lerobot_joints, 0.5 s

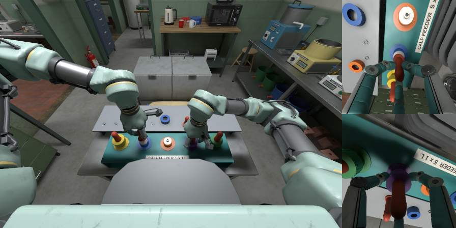R joints 70 29 -76 131 -149 132 148, 351 -98 131, 0 0 -100, 13 99 0, 48, tips 0 -33 146, 27 16 146, -28 16 146. L joints 110 34 -111 134 -109 86 -70, 351 131 194, 0 0 -100, -77 -64 0, 15, tips 0 16 146, 13 -8 146, -14 -8 146. Torso joints 370. Base. Head 0 50. Camera 102 0 620, 64 0 -77, 0 -100 0
{"right_j1.pos": 69.8, "right_j2.pos": 29.4, "right_j3.pos": -75.7, "right_j4.pos": 131.0, "right_j5.pos": -149.4, "right_j6.pos": 131.7, "right_j7.pos": 147.5, "right_grip.pos": 34, "right_thumb_x.pos": 0.0, "right_thumb_y.pos": -32.8, "right_thumb_z.pos": 145.6, "right_index_x.pos": 27.0, "right_index_y.pos": 16.1, "right_index_z.pos": 145.5, "right_middle_x.pos": -28.2, "right_middle_y.pos": 15.7, "right_middle_z.pos": 145.5, "left_j1.pos": 110.2, "left_j2.pos": 34.3, "left_j3.pos": -110.5, "left_j4.pos": 133.6, "left_j5.pos": -108.8, "left_j6.pos": 85.8, "left_j7.pos": -70.0, "left_grip.pos": 11, "left_thumb_x.pos": 0.0, "left_thumb_y.pos": 15.6, "left_thumb_z.pos": 146.0, "left_index_x.pos": 13.3, "left_index_y.pos": -8.0, "left_index_z.pos": 146.0, "left_middle_x.pos": -13.6, "left_middle_y.pos": -7.6, "left_middle_z.pos": 145.8, "t1.pos": 369.7, "forward.pos": 0.0, "left.pos": 0.0, "turn_left.pos": 0.0, "pan.pos": 0.1, "tilt.pos": 50.0}

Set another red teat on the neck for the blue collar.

{"right_j1.pos": 69.2, "right_j2.pos": 29.5, "right_j3.pos": -75.4, "right_j4.pos": 131.0, "right_j5.pos": -150.1, "right_j6.pos": 132.0, "right_j7.pos": 149.3, "right_grip.pos": 25, "right_thumb_x.pos": 0.0, "right_thumb_y.pos": -33.8, "right_thumb_z.pos": 145.6, "right_index_x.pos": 28.2, "right_index_y.pos": 16.0, "right_index_z.pos": 145.5, "right_middle_x.pos": -29.1, "right_middle_y.pos": 16.0, "right_middle_z.pos": 145.5, "left_j1.pos": 108.4, "left_j2.pos": 34.1, "left_j3.pos": -111.6, "left_j4.pos": 133.6, "left_j5.pos": -111.0, "left_j6.pos": 84.9, "left_j7.pos": -69.0, "left_grip.pos": 0, "left_thumb_x.pos": 0.0, "left_thumb_y.pos": 6.6, "left_thumb_z.pos": 142.0, "left_index_x.pos": 3.3, "left_index_y.pos": -1.0, "left_index_z.pos": 140.0, "left_middle_x.pos": -2.6, "left_middle_y.pos": -2.7, "left_middle_z.pos": 139.8, "t1.pos": 369.6, "forward.pos": 0.1, "left.pos": 0.1, "turn_left.pos": 0.0, "pan.pos": 0.1, "tilt.pos": 50.0}
